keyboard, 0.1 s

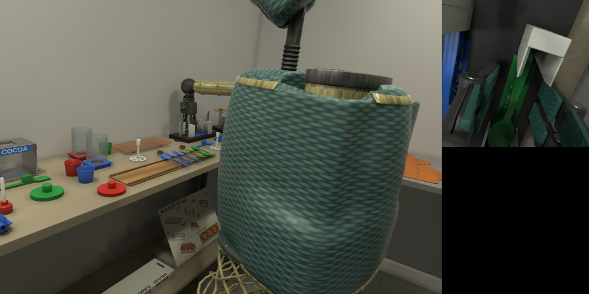R -148 355 1630, 5 100 7, -84 1 55, 46. Base. Camera 404, 3 26 96, 99 -10 0

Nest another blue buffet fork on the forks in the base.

> r7 w1
